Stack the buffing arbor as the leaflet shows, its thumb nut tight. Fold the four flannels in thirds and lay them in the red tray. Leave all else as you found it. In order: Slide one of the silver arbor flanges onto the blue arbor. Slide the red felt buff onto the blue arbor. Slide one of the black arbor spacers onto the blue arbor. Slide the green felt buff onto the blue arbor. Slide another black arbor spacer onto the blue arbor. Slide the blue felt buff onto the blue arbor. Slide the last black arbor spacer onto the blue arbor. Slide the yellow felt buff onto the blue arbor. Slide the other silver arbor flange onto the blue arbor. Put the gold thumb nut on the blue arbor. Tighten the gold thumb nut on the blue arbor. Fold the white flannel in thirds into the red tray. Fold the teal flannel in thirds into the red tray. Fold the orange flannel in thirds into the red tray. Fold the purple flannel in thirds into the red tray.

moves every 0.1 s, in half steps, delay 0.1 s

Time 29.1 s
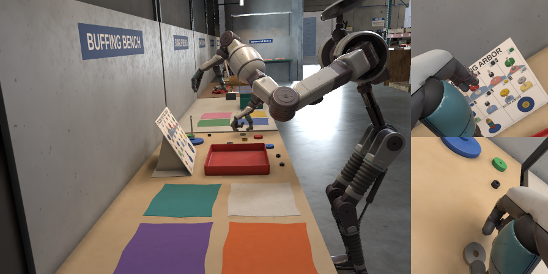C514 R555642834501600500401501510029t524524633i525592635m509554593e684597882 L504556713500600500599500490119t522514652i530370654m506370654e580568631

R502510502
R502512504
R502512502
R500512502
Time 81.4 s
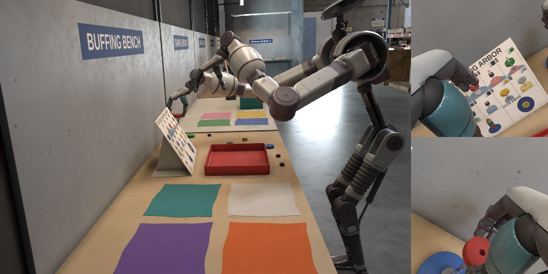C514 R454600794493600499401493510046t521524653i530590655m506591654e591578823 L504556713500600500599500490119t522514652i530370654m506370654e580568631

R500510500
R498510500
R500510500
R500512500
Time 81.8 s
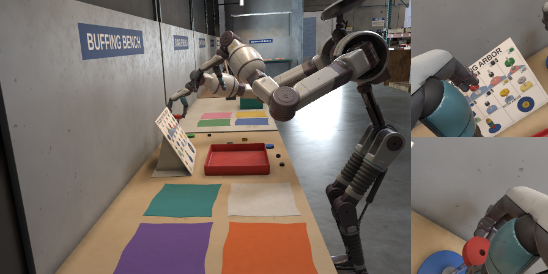C514 R454601794493600499401493510046t521524653i530589655m506590654e591578823 L504556713500600500599500490119t522514652i530370654m506370654e580568631

R500514500
R500514500
R500512500
R500512500
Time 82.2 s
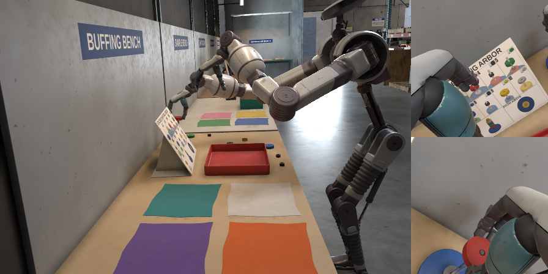C514 R454604794493600499401493510046t521524653i530589655m506590654e591579822 L504556713500600500599500490119t522514652i530370654m506370654e580568631

R500512500
R500512500
R500500500
hold
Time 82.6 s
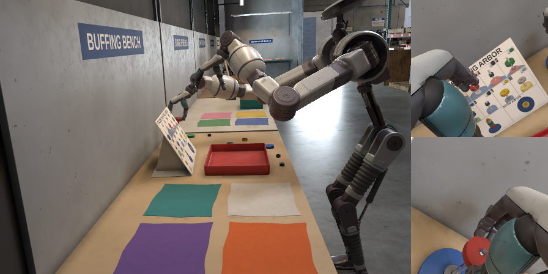C514 R454605794492600499401492510046t521524653i530589655m506590654e592580822 L505556713500600500599500490119t522514652i530370654m506370654e580567631

hold
hold
hold
hold
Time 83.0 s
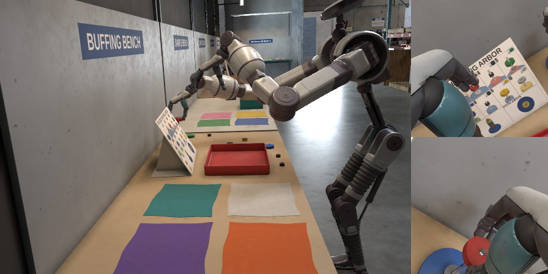C514 R454605794493600499401493510046t521524653i530589655m505591654e592580822 L504556713500600500599500490119t522514652i530370654m506370654e580568631

hold
R500504500
R500506500
R500508500
R500510500
R500516502
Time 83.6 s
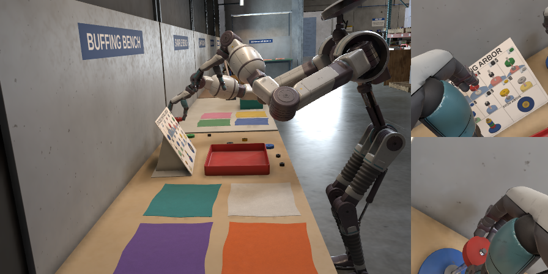C514 R454605794492600499401492510046t521524653i530590655m505591654e592580822 L505556713500600500599500490119t522514652i530370654m506370654e580568631

R498502500
hold
R498502500
hold
hold
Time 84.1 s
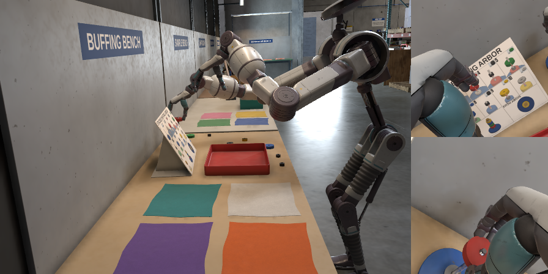C514 R454605794493600499401493510046t521524653i530589655m505590654e591580822 L504556713500600500599500490119t522514652i530370654m506370654e580568631

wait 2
R500502502
R498500502
R498500502
hold
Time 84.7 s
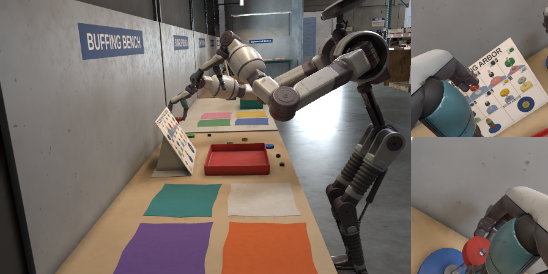C514 R454605794493600499401493510046t521524653i530589655m505590654e591580822 L505556713500600500599500490119t522514652i530370654m506370654e580568631

R498502502
R498504502
R500506500
R500508500
R498512502
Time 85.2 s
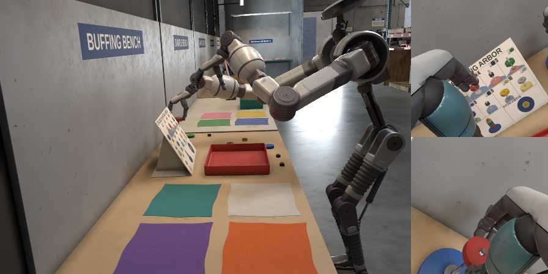C514 R454605794493600499401493510046t521524653i530589655m505590654e592580822 L505556713500600500599500490119t522514652i530370654m506370654e580567631

R498516502
R500500500
hold
R498502502
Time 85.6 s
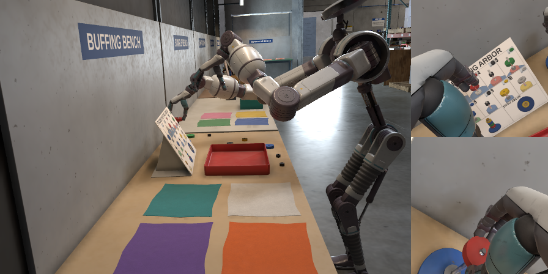C514 R454605794493600499401493510046t521524653i530589655m505590654e592580822 L505556713500600500600500490119t522514652i530370654m506370654e580568631

hold
hold
hold
hold
R498504500
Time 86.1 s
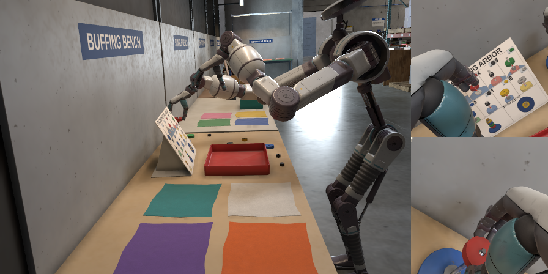C514 R454605794493600499401493510046t522524653i530589655m505590654e592580822 L505556713500600500599500490119t522514652i530370654m506370654e580568631

hold
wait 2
R500506502
hold
hold
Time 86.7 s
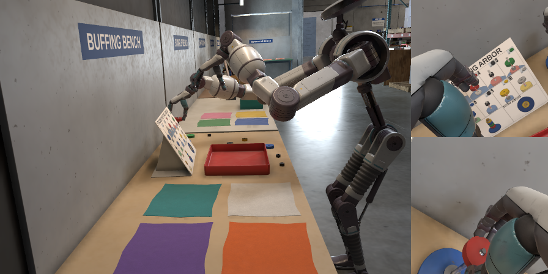C514 R454605794493600499401493510046t522524653i530589655m505590654e592580822 L505556713500600500600500490119t522514652i530370654m506370654e580568631

hold
R500504500
R498502500
R500500502
hold
R500498498
R498498498
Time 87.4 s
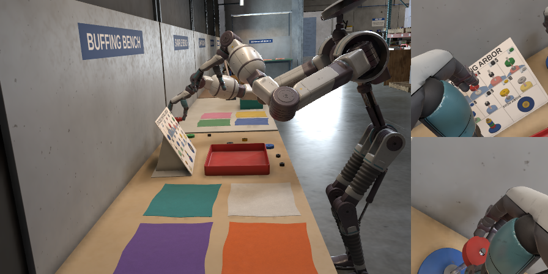C514 R454605794493600499401493510046t522524653i530589655m505590654e592580822 L504556713500600500600500490119t522514652i530370654m506370654e580568631

R498500498
R500502498
R500504500
R498506502
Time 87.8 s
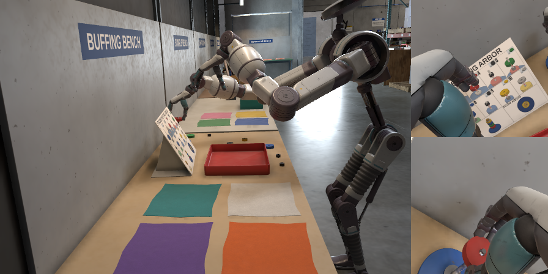C514 R454605794493600499401493510046t521524653i530589655m505590654e592580822 L504556713500600500599500490119t522514652i530370654m506370654e580567631

hold
R500506500t501516498i499490498m501494499
hold
hold
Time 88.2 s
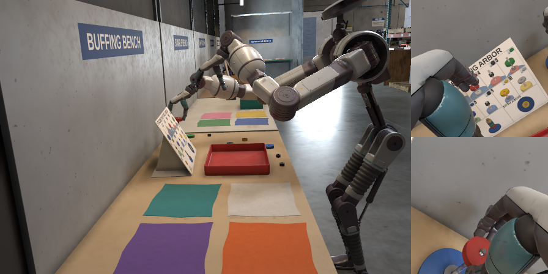C514 R454605794493600499401493510046t521524653i530589655m506590654e592580822 L505556713500600500599500490119t522514652i530370654m506370654e580568631

R496506502
R496504502
R498502500
R498500504
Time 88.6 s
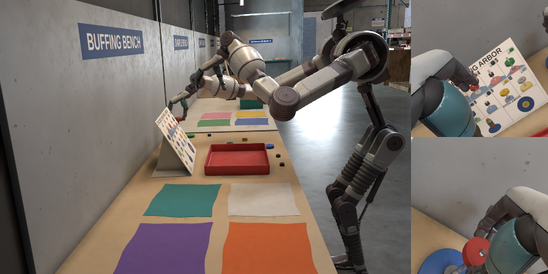C514 R454605794493600499401493510046t521523653i530588655m506590654e591580822 L505556713500600500599500490119t522514652i530370654m506370654e580568631

R498500502
R500502502
R500504500t501516497i500492498m500496499
Rt501515497
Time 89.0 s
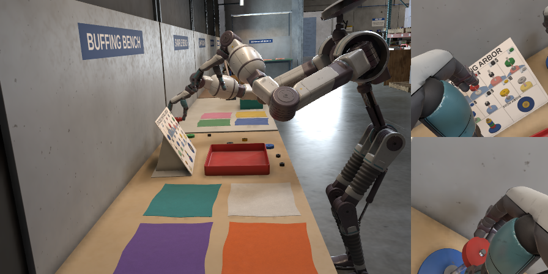C514 R454605794493600499401493510046t521523653i530588655m506589654e591580822 L505556713500600500600500490119t522514652i530370654m506370654e580568631

R500506500
R498506502t501517497
R500504504i499491498m501495498
R502502502
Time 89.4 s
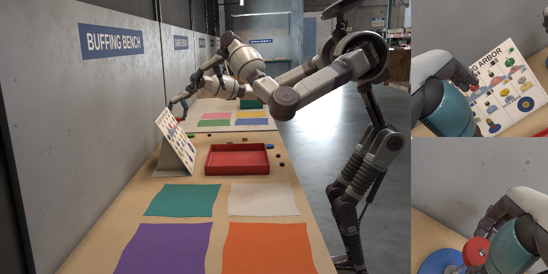C514 R454605794493600499401493510046t521523653i530589654m506590654e591580822 L505556713500600500599500490119t522514652i530370654m506370654e580568631

R500502500t501517497m500494499
hold
R498504500
hold
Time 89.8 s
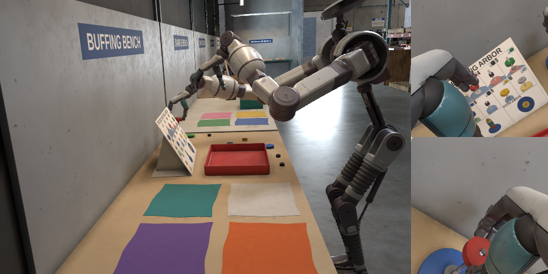C514 R454605794493600499401493510046t521524653i530589654m506590655e591580822 L504556713500600500599500490119t522514652i530370654m506370654e580568631

R500506500
hold
R502502500
hold
R500500500
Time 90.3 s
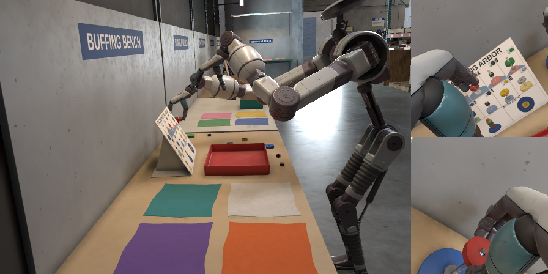C514 R454605794493600499401493510046t521524653i529590654m506590655e592580822 L504556713500600500599500490119t522514652i530370654m506370654e580568631

R500498498
R500500498
hold
R500502498
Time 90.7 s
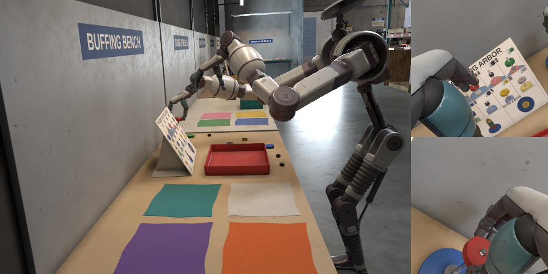C514 R454605794493600499401493510046t521524653i529589654m506590655e592580822 L504556713500600500599500490119t522514652i530370654m506370654e580568631

R500504500
R500504500
R500506500
R500504498
R498502500
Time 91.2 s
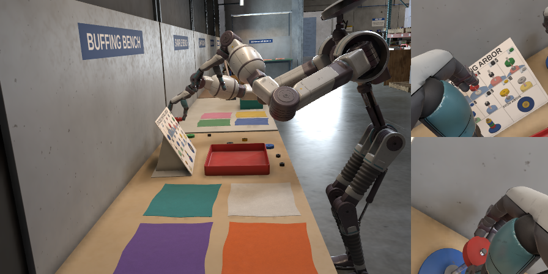C514 R454605793493600499401493510046t521524653i529589654m506590655e592580822 L505556713500600500599500490119t522514652i530370654m506370654e580567631

R496502500
R500502500
hold
R500504500
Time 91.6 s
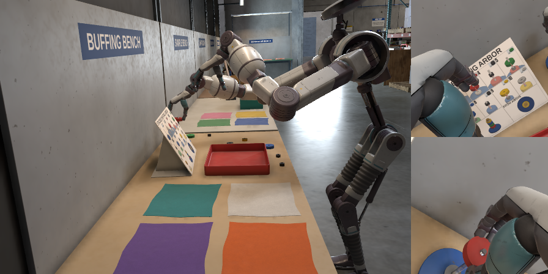C514 R454605793493600499401493510046t521524653i529589654m506590655e591580822 L505556713500600500599500490119t522514652i530370654m506370654e580568631

hold
R500506500
hold
R498502502
R496502504
R498500504
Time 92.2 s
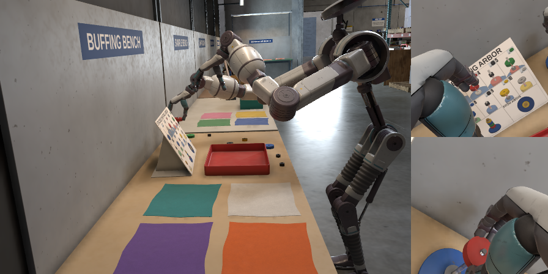C514 R454605793493600499401493510046t521524653i529589654m506590655e591580822 L505556713500600500599500490119t522514652i530370654m506370654e580568631

R500498502
R500500500
R500502500
R500504500
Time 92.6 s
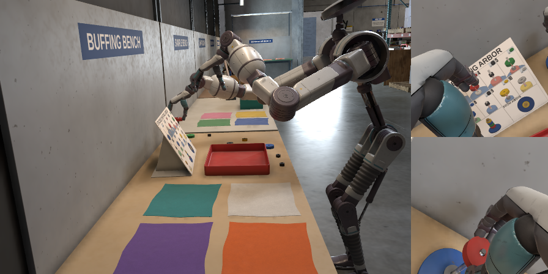C514 R454605794493600499401493510046t521524653i529589654m506590655e591580822 L504556713500600500600500490119t522514652i530370654m506370654e580568631

hold
R500506500
hold
R500504502
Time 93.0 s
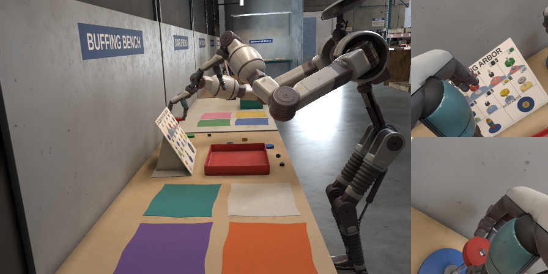C514 R454605794493600499401493510046t521524653i529589654m506590655e592580822 L505556713500600500599500490119t522514652i530370654m506370654e580567631

R500502502
R500502500
R500500500
R500498500
R500498502m501493497
R500496500
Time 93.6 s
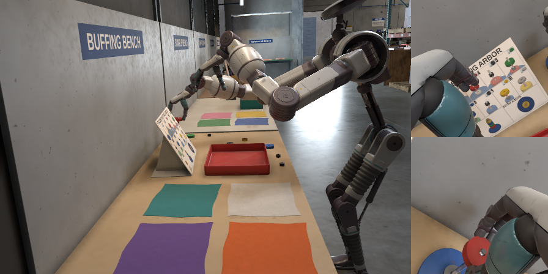C514 R454605794493600499401493510046t521524653i529589654m506590655e591580822 L504556713500600500599500490119t522514652i530370654m506370654e580568631

hold
R500498500
R500502500
R500504500
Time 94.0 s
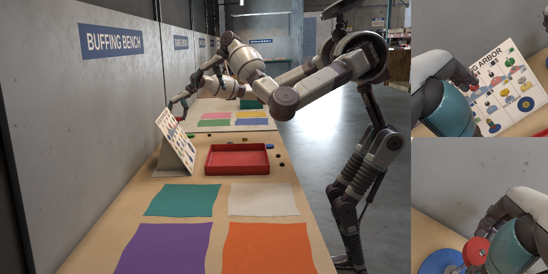C514 R454605794493600499401493510046t521524653i529589654m506590654e591580822 L504556713500600500599500490119t522514652i530370654m506370654e580567631

R500506500
R500506500
R500506500
hold
R500506500
hold
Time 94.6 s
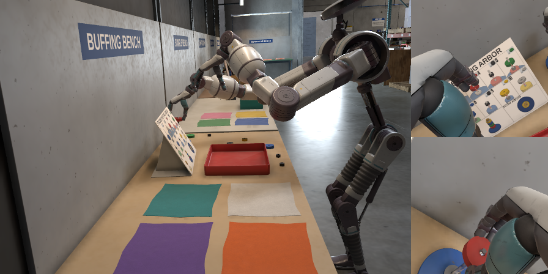C514 R454605794493600499401493510046t521524653i529589654m506590654e592580822 L505556713500600500599500490119t522514652i530370654m506370654e580568631

hold
hold
R500504500
R500502500
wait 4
R500504500
hold
R500502502
R498500500
hold
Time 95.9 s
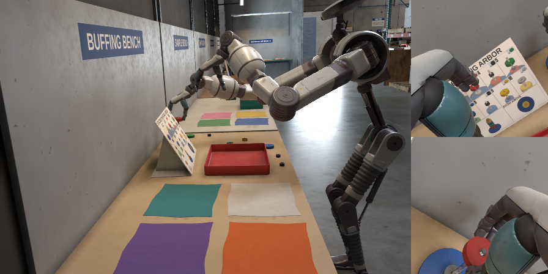C514 R454605794493600499401493510046t521524653i529589654m506590654e591580822 L504556713500600500599500490119t522514652i530370654m506370654e580568631

R500498502
R500498502
R498500500
R498502500
R500504500
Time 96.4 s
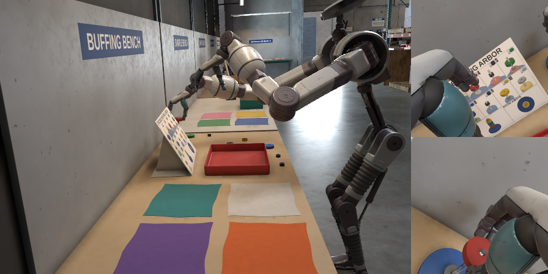C514 R454605794493600499401493510046t521523653i529589654m506590654e591580821 L504556713500600500599500490119t522514652i530370654m506370654e580567631

R500506500
R500508500
hold
hold
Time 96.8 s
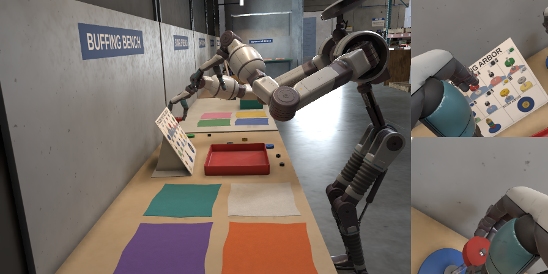C514 R454605794492600499401493510046t521524653i529589654m506590654e592580822 L505556713500600500599500490119t522514652i530370654m506370654e580568631

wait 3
R500506500
R500504502
R498502502
hold
R500500500
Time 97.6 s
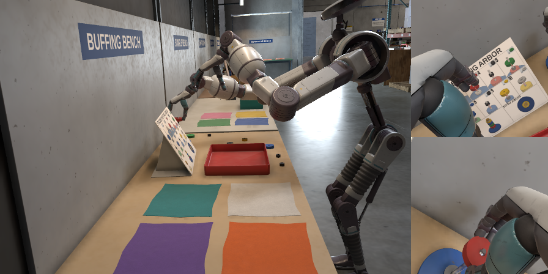C514 R454605794493600499401493510046t521524653i529589654m506590654e591580821 L505556713500600500600500490119t522514652i530370654m506370654e580568631

R500498502
hold
R500500502
R500502502
R500504500
R500506500
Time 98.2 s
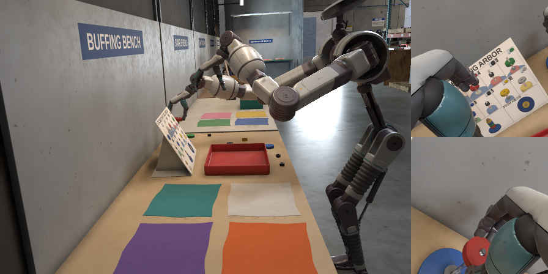C514 R454605794493600499401493510046t521524653i529589654m506590654e592580822 L504556713500600500600500490119t522514652i530370654m506370654e580567631

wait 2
R500506502
R500504502
R502502502i501491499m499494499
hold
R500500500
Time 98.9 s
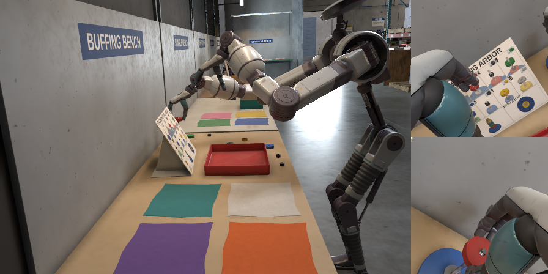C514 R454605794493600499401493510046t521524653i530589655m506590654e592580822 L504556713500600500600500490119t522514652i530370654m506370654e580568631

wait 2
R500502500
R500504500
hold
R500506500
R500504500
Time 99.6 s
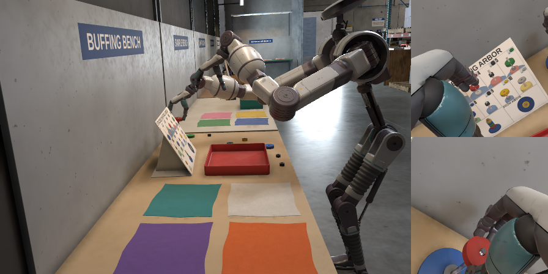C514 R454605794493600499401493510046t521524653i531590655m505591654e592580822 L505556713500600500599500490119t522514652i530370654m506370654e580567631

R500502500
R500502498
R500500498
R498498498
hold
R500498498
R500496498
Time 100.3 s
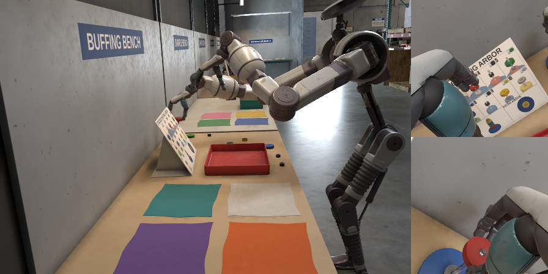C514 R454605794493600499401493510046t521524653i531589655m505590654e591580821 L504556713500600500599500490119t522514652i530370654m506370654e580568631

hold
R500500500
R500502500
R500504500
R498506498
R498508498
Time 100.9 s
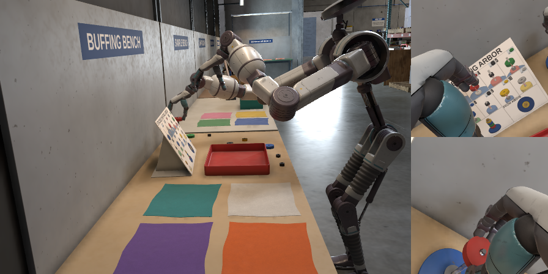C514 R454605793493600499401493510046t521524653i531589655m505591654e592580821 L504556713500600500599500490119t522514652i530370654m506370654e580567631

R500506500
hold
R498508500
hold
R500506500t503516498i499491498m501493498
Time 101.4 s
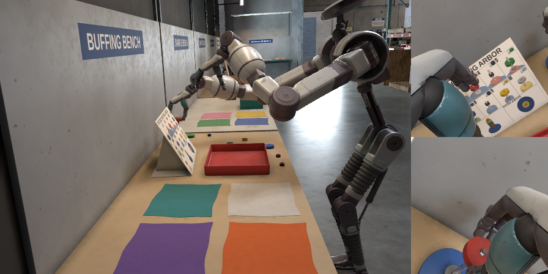C514 R454605793493600499401493510045t520524653i531589655m505590654e592580821 L505556713500600500599500490119t522514652i530370654m506370654e580568631

hold
R498504500
R496502500
R498502500
R500500502
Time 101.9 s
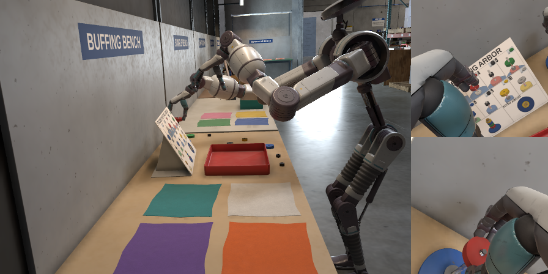C514 R454605794493600499401493510046t521523653i530589655m506590654e591580821 L505556713500600500599500490119t522514652i530370654m506370654e580568631

R498498500
R496500500
R498502498
hold
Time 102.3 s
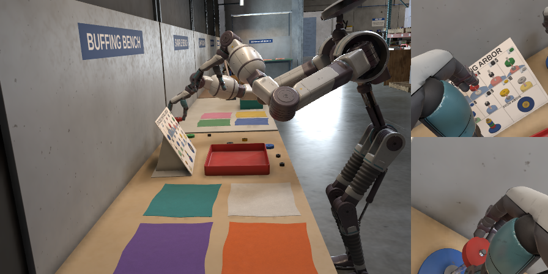C514 R454605794493600499401493510046t522523653i530588655m506589654e591580821 L505556713500600500599500490119t522514652i530370654m506370654e580567631

R500504500
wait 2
R500500500
hold
R498500498502500496500
R498500500504500494500
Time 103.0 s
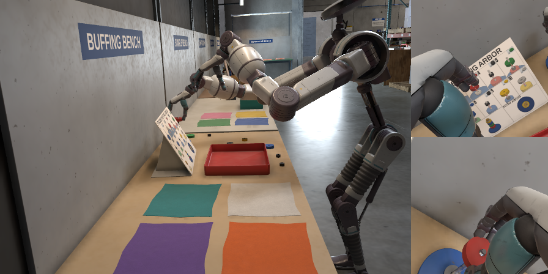C514 R454605794494600500401494510046t522523653i530589655m506589654e591580821 L504556713500600500600500490119t522514652i530370654m506370654e580568631

R498500500504500494500
hold
hold
hold
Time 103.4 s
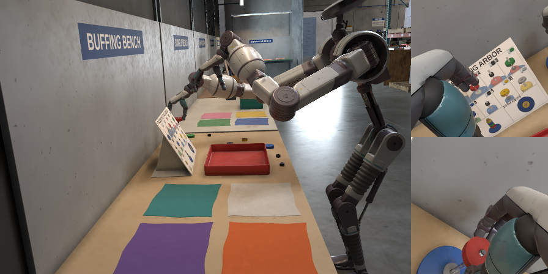C514 R454605794496600502401496510046t522523653i530589655m506589654e590578820 L504556713500600500599500490119t522514652i530370654m506370654e580568631

R500498500
hold
R500498500
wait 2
R500502500t500518497
R500504500
R500506500
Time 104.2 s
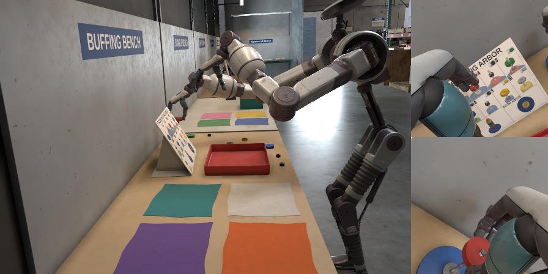C514 R454605794496600502401496510046t521523653i530589655m506589654e590578820 L504556713500600500599500490119t522514652i530370654m506370654e580568631

R500508500
R500510500
R500500500
hold
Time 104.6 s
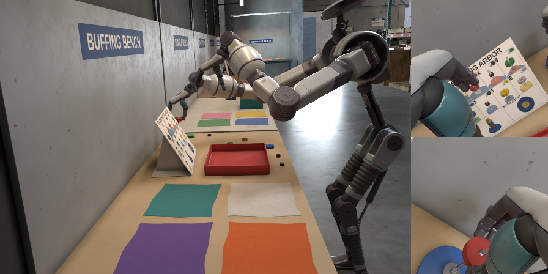C514 R454605794496600502401496510046t521523653i530589655m506590654e590578820 L505556713500600500599500490119t522514652i530370654m506370654e580568631

hold
hold
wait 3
R500500502
R500498502
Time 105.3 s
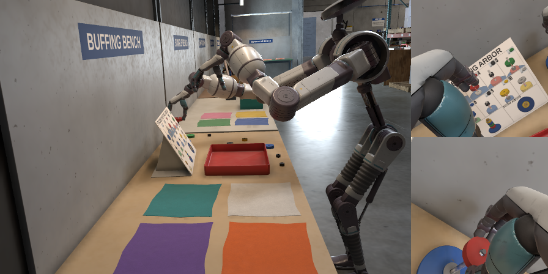C514 R454605794496600502401496510046t521523653i530589655m506590654e590578820 L504556713500600500599500490119t522514652i530370654m506370654e580568631

Rt502517497
hold
hold
R500502500
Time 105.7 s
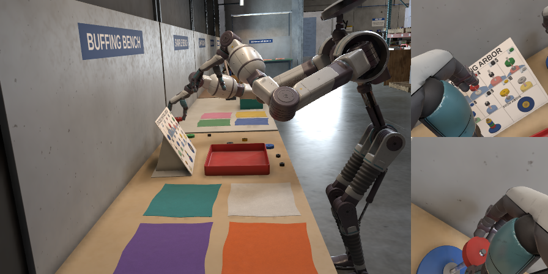C514 R454605794496600502401496510046t521523653i530589655m506590654e590578820 L504556713500600500599500490119t522514652i530370654m506370654e580568631

R500504500
hold
R500508500
R498514500
R500500500
